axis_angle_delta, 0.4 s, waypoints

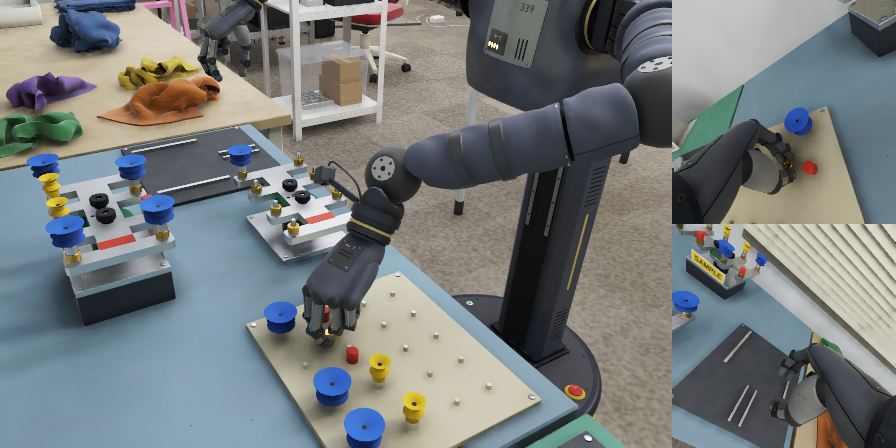R 536 -349 183, 0 0 -100, 100 0 0, 37, tips 15 21 124, 24 72 125, 6 73 125, -10 40 66, -21 39 59. L 640 263 15, 0 0 -100, -94 -34 0, 10, tips 15 -32 125, 24 -56 126, 6 -59 125, -10 -40 63, -21 -39 58. Base. Camera 934 791 547, -42 -74 -52, -87 49 1

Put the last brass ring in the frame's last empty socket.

right position: 0.1 0.0 0.0; gripper: 3.7; thumb: 0.0 0.0 0.0; index: 0.0 0.0 0.0; middle: 0.0 0.0 0.1; ring: 0.0 0.0 0.0; little: -0.1 0.0 0.0
left position: 0.1 0.1 0.5; rotation: 0.93 -0.08 0.36 0.1; gripper: 0.0; thumb: 0.1 -1.2 -0.3; index: -0.1 0.4 -0.2; middle: 0.1 0.4 -0.2; ring: 0.0 0.0 -0.5; little: 0.1 0.0 -0.3
